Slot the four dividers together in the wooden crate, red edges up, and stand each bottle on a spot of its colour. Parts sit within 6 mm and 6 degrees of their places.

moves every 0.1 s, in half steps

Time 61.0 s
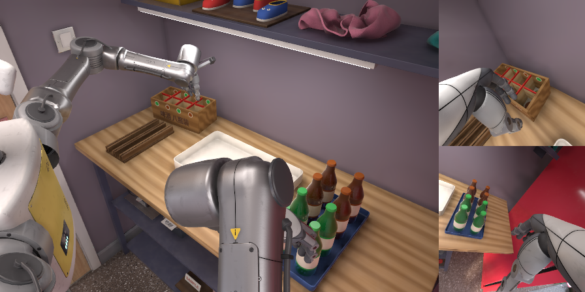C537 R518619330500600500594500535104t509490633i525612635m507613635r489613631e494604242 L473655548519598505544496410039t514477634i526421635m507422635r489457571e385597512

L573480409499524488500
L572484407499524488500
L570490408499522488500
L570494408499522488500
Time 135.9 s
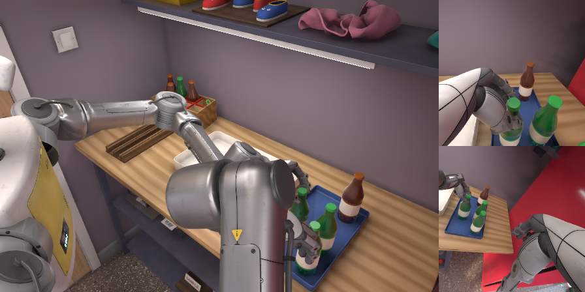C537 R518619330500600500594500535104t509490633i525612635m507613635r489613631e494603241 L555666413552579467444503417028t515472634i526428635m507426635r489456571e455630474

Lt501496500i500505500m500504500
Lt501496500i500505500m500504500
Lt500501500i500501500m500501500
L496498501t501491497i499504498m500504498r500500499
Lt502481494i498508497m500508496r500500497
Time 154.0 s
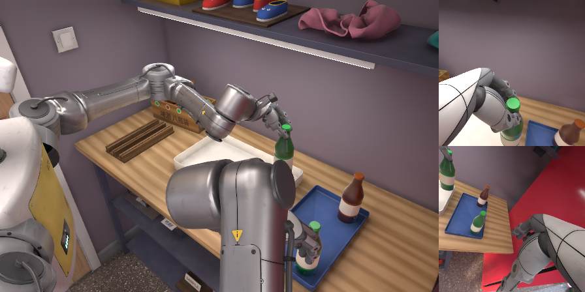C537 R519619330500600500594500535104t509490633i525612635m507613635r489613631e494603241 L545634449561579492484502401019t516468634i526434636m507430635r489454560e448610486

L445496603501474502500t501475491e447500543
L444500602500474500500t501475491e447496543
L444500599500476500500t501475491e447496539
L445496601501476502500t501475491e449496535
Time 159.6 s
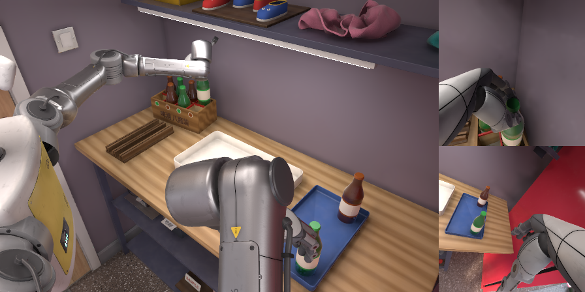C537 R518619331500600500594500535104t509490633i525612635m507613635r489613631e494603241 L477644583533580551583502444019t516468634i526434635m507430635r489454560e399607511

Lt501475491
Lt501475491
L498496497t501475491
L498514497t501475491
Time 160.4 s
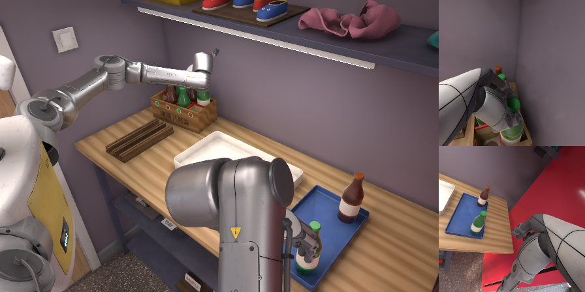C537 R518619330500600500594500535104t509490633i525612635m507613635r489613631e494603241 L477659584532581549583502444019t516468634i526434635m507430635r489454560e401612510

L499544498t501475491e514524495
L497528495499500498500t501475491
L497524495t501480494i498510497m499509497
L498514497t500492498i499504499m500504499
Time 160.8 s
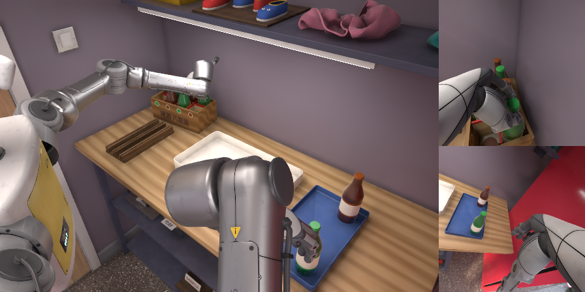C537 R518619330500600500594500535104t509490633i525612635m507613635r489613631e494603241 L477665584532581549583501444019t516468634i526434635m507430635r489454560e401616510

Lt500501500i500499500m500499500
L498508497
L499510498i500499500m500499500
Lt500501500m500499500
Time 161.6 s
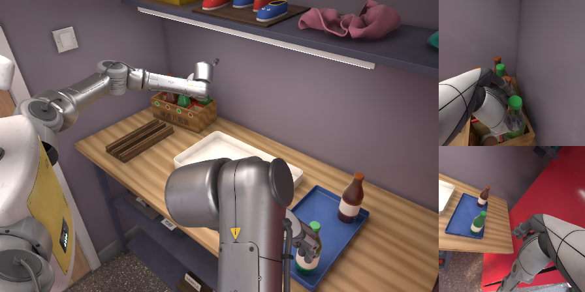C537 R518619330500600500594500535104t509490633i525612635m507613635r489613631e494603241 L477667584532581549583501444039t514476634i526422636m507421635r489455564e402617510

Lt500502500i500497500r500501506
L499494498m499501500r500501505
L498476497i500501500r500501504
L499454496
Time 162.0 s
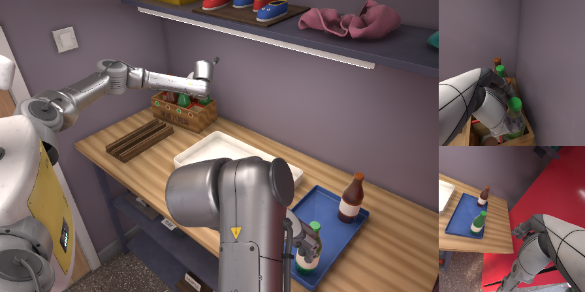C537 R518619330500600500594500535104t509490633i525612635m507613635r489613631e494603241 L477665584532581549583501444040t514477634i526421636m507421635r489456570e401616510

L513440477500504500500
L535442452500510500500r500500501
L551460429500516500500e513484498
L563478415500520500500e518494495
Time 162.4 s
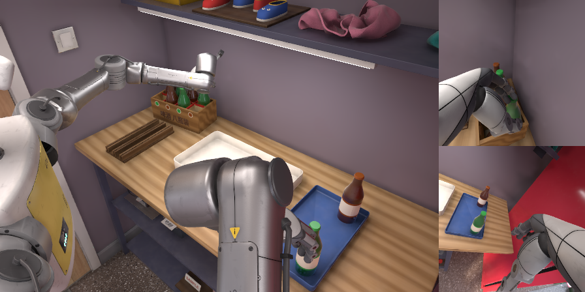C537 R518619330500600500594500535104t509490633i525612635m507613635r489613631e494603241 L484655576535581547579501438040t514477634i526421636m506421636r489456571e402612510

L567488410500522500500e525502495
L568490412502522499500e532504493
L568492412502522499500
L567492410500522500500
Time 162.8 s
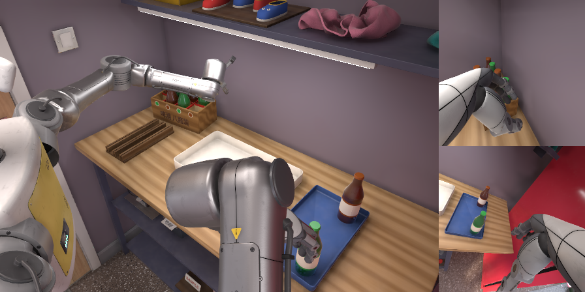C537 R518619330500600500594500535104t509490633i525612635m507613635r489613631e494603241 L500653556543580541567502426039t514477634i526421636m506421636r489456571e407612509

L565494411499522498500
L567494410499522498500e548508484
L567494410499522498500e546506483
L565494411500522500500e550506480
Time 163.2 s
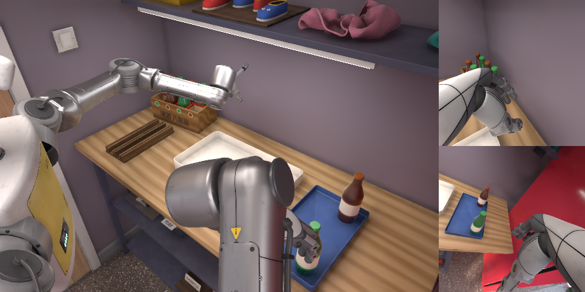C537 R518619330500600500594500535104t509490633i525612635m507613635r489613631e494603241 L514652537549580533555501416039t514477634i526421636m506421636r489456571e415614506

L565498411500522500500e555514477
L567496413499522498500e553512475
L568498412499522498500e554510473
L567496413502522499500e559508469
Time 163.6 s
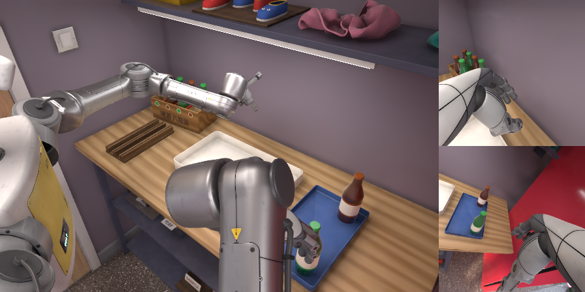C537 R518619330500600500594500535104t509490633i525612635m507613635r489613631e494603241 L527652521553580526543501410039t514477634i526421636m506421636r489456571e425616502

L565496411502522499500e558506468
L565498411499520498500e560506464
L567498413499520498500
L567498413499522498500
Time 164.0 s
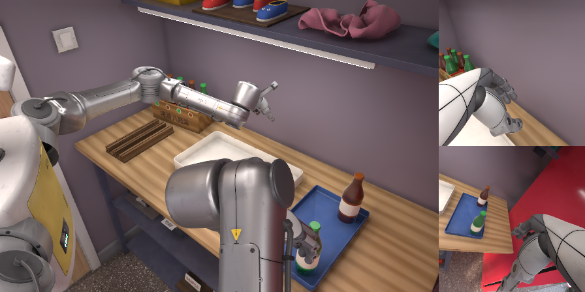C537 R518619330500600500594500535104t509490633i525612635m507613635r489613631e494603241 L543652500557580518528502404039t514477634i526421636m506421636r489456571e436617495

L567498413501522497500
L567500413502522499500e553502454
L567500413502522499500e555500450
L567498413499522498500e554498448
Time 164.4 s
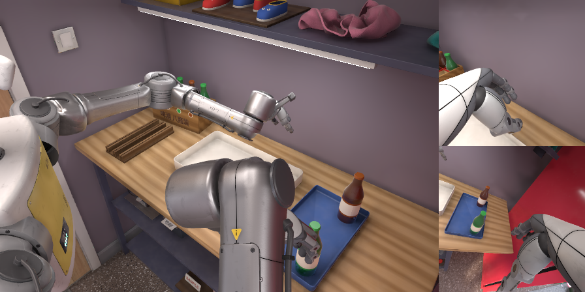C537 R518619330500600500594500535104t509490633i525612635m507613635r489613631e494602241 L558652482559580509512502401039t514477634i526421636m506421636r489456571e447618486

L565500414499522498500e550504446
L567500413499522498500e551504441
L567502413501522497500e549504437
L567502413501522497500e551498433
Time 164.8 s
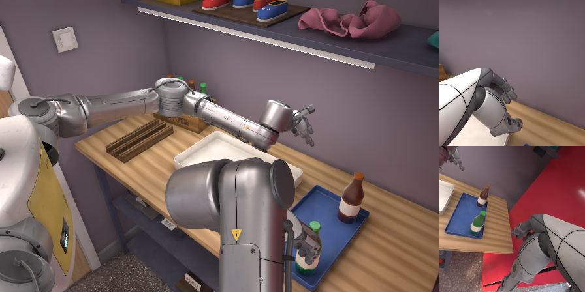C537 R518619330500600500594500535104t509490633i525612635m507613635r489613631e494603241 L571653466560580501499502400039t514477634i526421636m506421636r489456571e458618474

L566500416502522499500
L566502416500522500500
L565502414499522498500
L565504414499520498500e541502408
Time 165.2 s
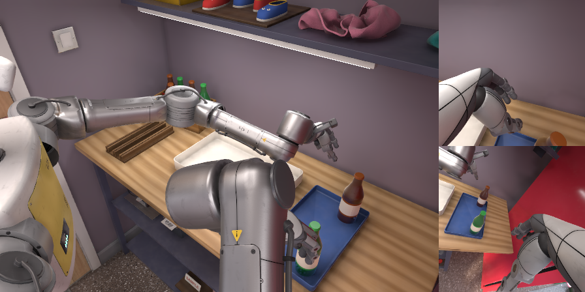C537 R519619330500600500594500535104t509490633i525612635m507613635r489613631e494603241 L585654447560580491483502401039t514477634i526421636m506421636r489456571e467618459

L564504417501520497500e538496404
L562504421501520497500e537498395
L549502437501516497500e529500405
L533500456499512498500
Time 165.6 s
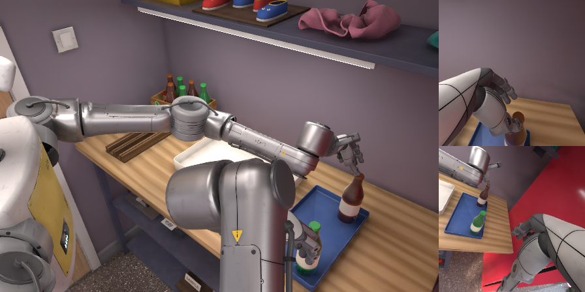C537 R519619330500600500594500535104t509490633i525612635m507613635r489613631e494603241 L599655429558580483469503405039t514477634i526421636m506421636r489456571e475617440

L514498478
L501498494
hold
hold
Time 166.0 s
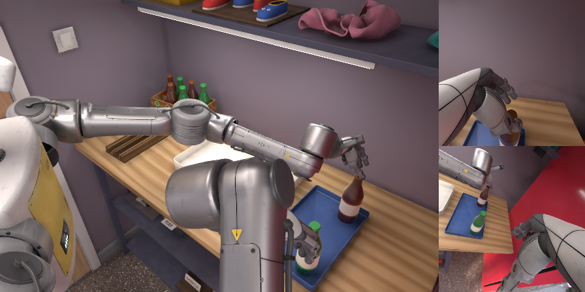C537 R518619330500600500594500535104t509490633i525612635m507613635r489613631e494603242 L601655427558579482467502405039t514477634i526421636m506421636r489456571e476617435

hold
hold
L494498502
L493500505
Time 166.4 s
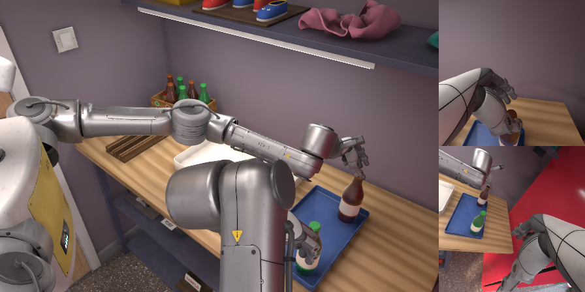C537 R518619330500600500594500535104t509490633i525612635m507613635r489613631e494603241 L601655427558579482467502405039t514477634i526421636m506421636r489456571e476617435

L493500507
hold
hold
hold
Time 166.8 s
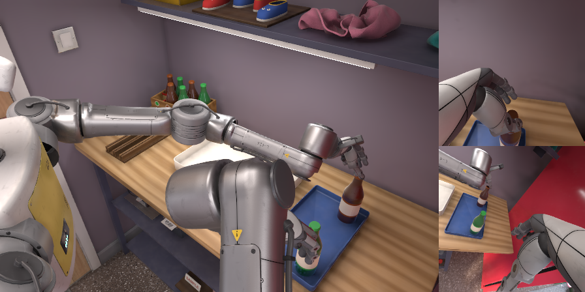C537 R518619330500600500594500535104t509490633i525612635m507613635r489613631e494603241 L601656428558579482467502405039t514477634i526421636m506421636r489456571e476617436

L496520501
L494540499501500497500t500498500i500502500m500502500
L493552500t501495500i500506500m500505500
L494546502t501495500m500505500
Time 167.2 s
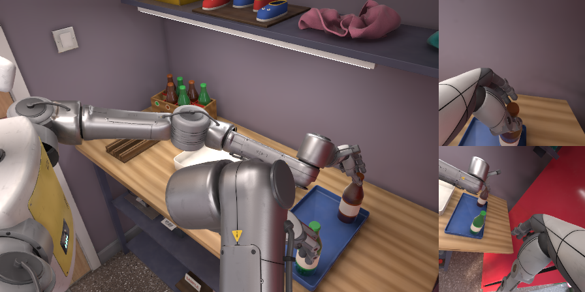C537 R519619330500600500594500535104t509490633i525612635m507613635r489613631e494603241 L601664428559579482467503405033t514474634i526425636m506424636r489456571e475621435

L494528502t501495500i500506500m500505500
Lt501496500i500506500m500505500
Lt501496500i500506500m500505500
Lt501496500i500506500m500501500
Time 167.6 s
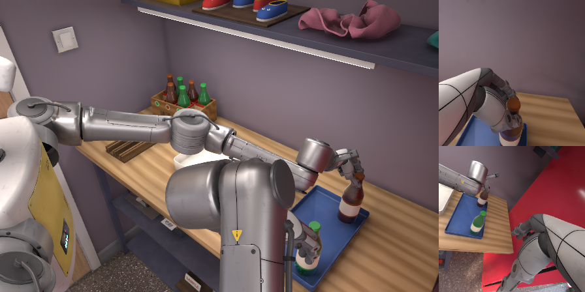C537 R518619330500600500594500535104t509490633i525612635m507613635r489613631e494603241 L601666428559579482468503405023t515470634i526432636m506429636r489456571e475623434

Lt500501500
Lt501491497i499505498m500506497r500500499
Lt502481494i498509496m500510496r500500497
Lt502481495i498508497
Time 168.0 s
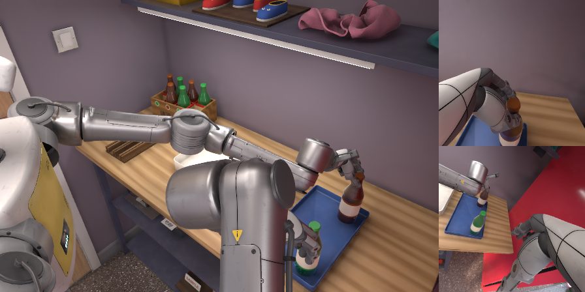C537 R519619330500600500594500535104t509490633i525612635m507613635r489613631e494603241 L601666428559579482467503405020t515469634i526433635m507430635r489456569e475623434

Lt501482495r500500497
Lt501483495r500500497
Lt501483495i499509497r500500497
Lt501483495r500500497
Lt501483495r500499497
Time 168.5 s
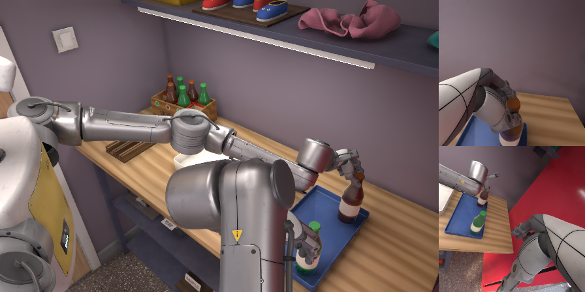C537 R518619330500600500594500535104t509490633i525612635m507613635r489613631e494603241 L601666428559579482467503405020t515468634i526433635m507430635r489456565e475623434

L492494503t501483495r500499497
Lt501483495r500499497
Lt501483495r500499497
L494496502t501483495
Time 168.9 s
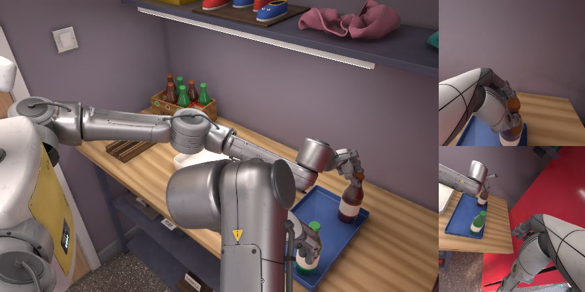C537 R519619330500600500594500535104t509490633i525612635m507613635r489613631e494603241 L601666428559579482467503405020t515468634i526434635m507430635r489455562e475623434

Lt501483495r500499499
L494486502t501483495
L494470502t501483495
L494446502t501481494m500509497
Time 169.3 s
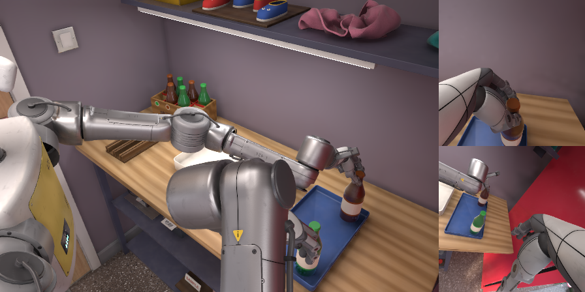C537 R519619330500600500594500535104t509490633i525612635m507613635r489613631e494603241 L601663428559579482467503405020t515468634i526434635m507430635r489454560e475623435

L494424502t502479493i498510497m500510496e505456507
L486404507t502476492i498511497m499512496
L477392516500496500500t502475491i498512496m499512495
L462396533498492501500t502476491
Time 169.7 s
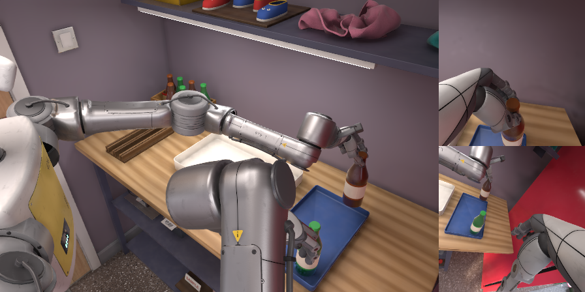C537 R519619330500600500594500535104t509490633i525612635m507613635r489613631e494603241 L599647429560578483469503405019t516468634i526434635m506431635r489454560e475613441

L446414552498486501500t502476491e481460564
L429438570498482501500t502476491e471474581
L419464580500480500500t502476492m500512495e464490585
L413484586501478502500t502476492e457502583
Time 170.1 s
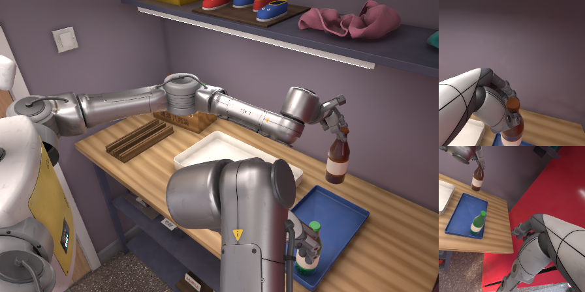C537 R519619330500600500594500535104t509490633i525612635m507613635r489613631e494602241 L585634444561578491482503402019t516468634i526434635m506431635r489454560e469607458

L412496587499476503500t502476492e456506577
L415498585498476501500t502476491e454506571
L415498585498476501500t502476491e452504567
L415496588499476503500t502476491e454502561
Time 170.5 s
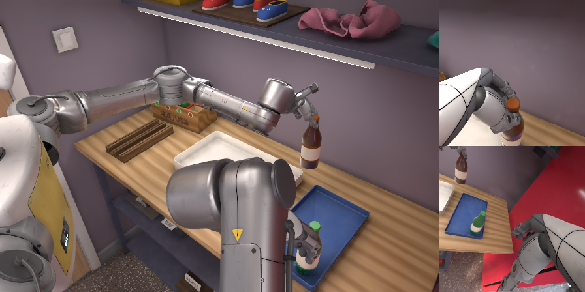C537 R519619330500600500594500535104t509490633i525612635m507613635r489613631e493602241 L568634462562579500498502400019t516468634i526434635m506431635r489454560e459608474

L413498589499476503500t502476491e450508558
L415496588498476501500t502476492e446506556
L413498586498476501500t502476492e449504552
L413496586499476503500t502476492e446500549
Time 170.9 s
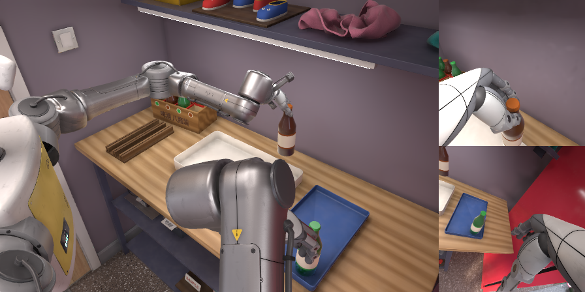C537 R518619330500600500594500535104t509490633i525612635m507613635r489613631e493603241 L551634480561579510514501401019t516468634i526434635m506431635r489454560e447609487

L416496587499476503500t502476492e444500546
L416496587499476503500t502476491e440500544
L413498586498476501500t502476491e443500541
L413498586500476500500t502476491e439500539
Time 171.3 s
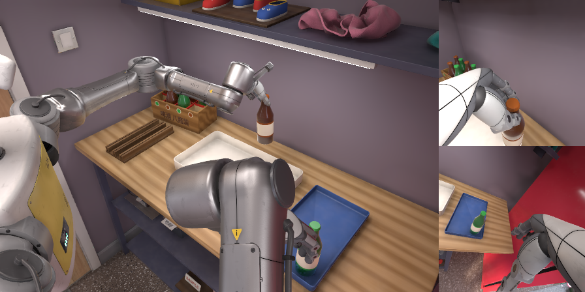C537 R518619330500600500594500535104t509490633i525612635m507613635r489613631e493602241 L537634496558579518528501404019t516468634i526434635m506431635r489454560e435608497

L413498586501476502500t501476492e442498535
L416496587501476502500t501476492e439494532
L415498585499476503500t501476492e440492529
L417494584498476501500t501476492e440488526
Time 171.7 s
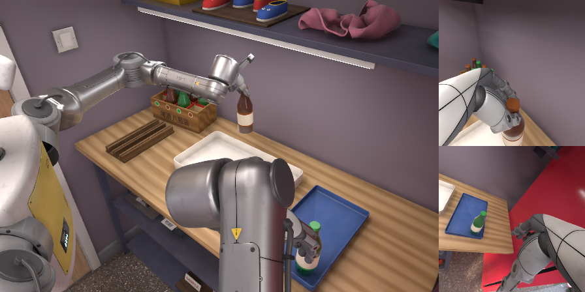C537 R518619330500600500594500535104t509490633i525612635m507613635r489613631e494603241 L520634514554580527544501410019t516468634i526435635m506431635r489454560e421607504

L417496581498476501500t501476491e443494522
L418496583500476500500t501476491e443494520
L417494584501476502500t501476491e445488518
L417494584501476502500t501476492i497511496e445484516
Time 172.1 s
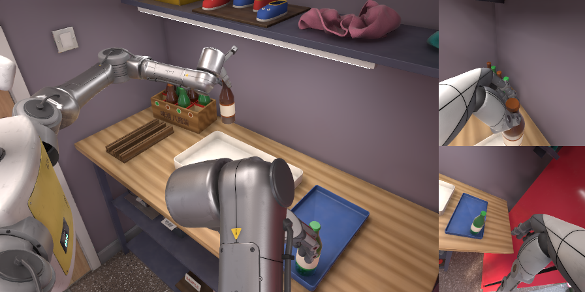C537 R518619330500600500594500535104t509490633i525612635m507613635r489613631e494603241 L501634534547580536560501420019t516468634i526435635m506431635r489454560e407605509

L418494583500478500500t501476492e446488513
L418496583500478500500t501476492e449490511
Re504502502 L418496583501476502500t501476492e456488506
L420496581501476502500t501476491e460490506
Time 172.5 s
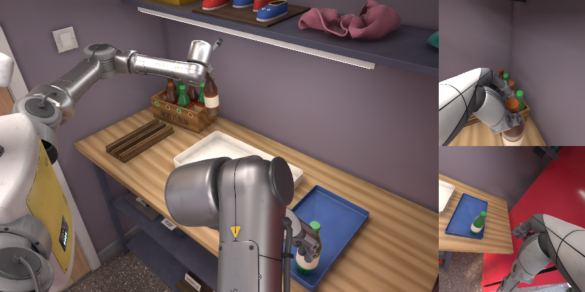C537 R518619330500600500594500535104t509490633i525612635m507613635r489613631e493602241 L486634550542580543570501429019t516468634i525434635m506431635r489454560e396602511

L424500576498478501500t501476491e466494504
L432498571500480500500t501476491e472488502
L440500558500482500500t501476492
L453500544501486502500t501476492
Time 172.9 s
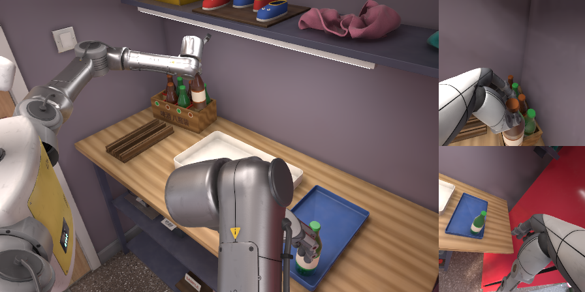C537 R518619330500600500594500535104t509490633i525612635m507613635r489613631e494603241 L472636565535581547580501440019t516468634i525434635m506431635r489454560e388600512

L465496531501490502500t501476492
L478498517t501476492
Lt501476491
Lt501476491
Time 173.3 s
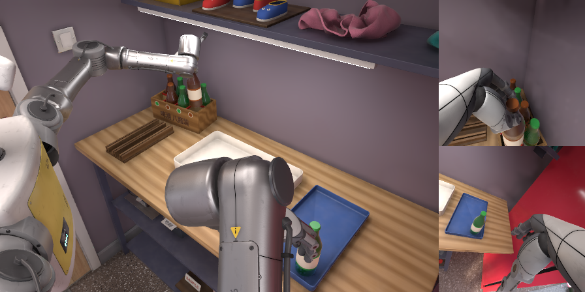C537 R518619331500600500594500535104t509490633i525612635m507613635r489613631e494603241 L467637571532581549582502443019t516468634i525434635m506431635r489454560e386600512

Lt501476491
Lt500476492
L497494495t500476492
Lt500476492
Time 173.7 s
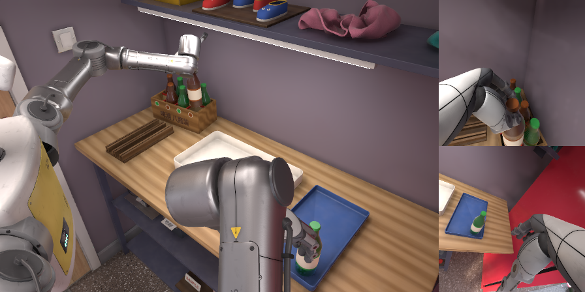C537 R518619330500600500594500535104t509490633i525612635m507613635r489613631e494603241 L467637571532581549582502443019t516468634i525434635m506431635r489454560e386600512

Lt500476491
Lt500476491
Lt500476491
Lt500476492
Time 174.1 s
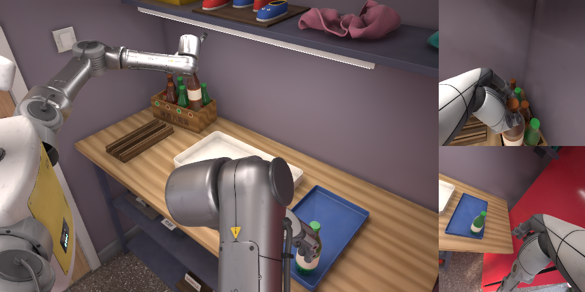C537 R518619330500600500594500535104t509490633i525612635m507613635r489613631e494603241 L467637571532581549582502443019t516468634i525434635m506431635r489454560e386600512

L500494493t500476492
L502494492t500476492
L502492492t500476491
Lt500476491
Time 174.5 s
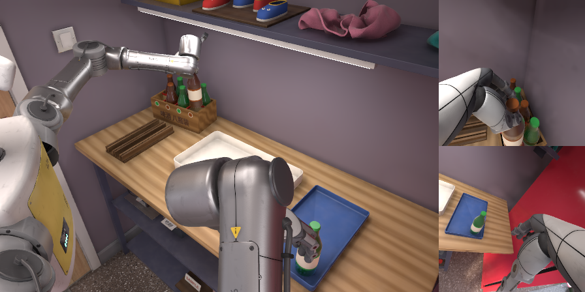C537 R518619330500600500594500535104t509490633i525612635m507613635r489613631e494603241 L468637570532581549582502443019t516468634i525434635m506431635r489454560e386600512

Lt500476491
Lt499476492
Lt499476492
L497496495t499476492
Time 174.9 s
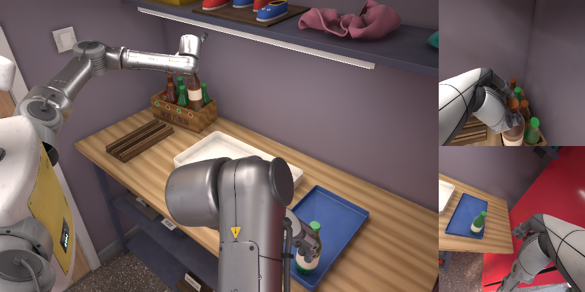C537 R518619330500600500594500535104t509490633i525612635m507613635r489613631e494603241 L468636570532581549582502443019t516468634i525434635m506431635r489454560e386600512

L494498495t499476492
L492500496t499476491
L492500496t499476491
L492502496t499476491
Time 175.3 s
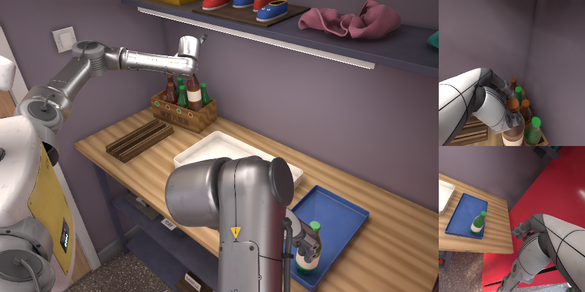C537 R518619330500600500594500535104t509490633i525612635m507613635r489613631e494603241 L467638570532581549582502443019t516468634i525434635m506431635r489454560e386600512

L494504495t499476492
L497510495t499476492
L497514495t499476492
L498520497t499476491
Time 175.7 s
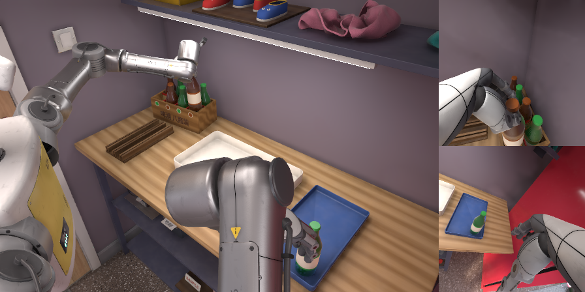C537 R518619330500600500594500535104t509490633i525612635m507613635r489613631e494603241 L466641570532581549582502443019t516468634i525434635m506431635r489454560e385601512

L498518497t499476491i499510496
L497510495t499476491
L497498495t499476492
Lt498476492
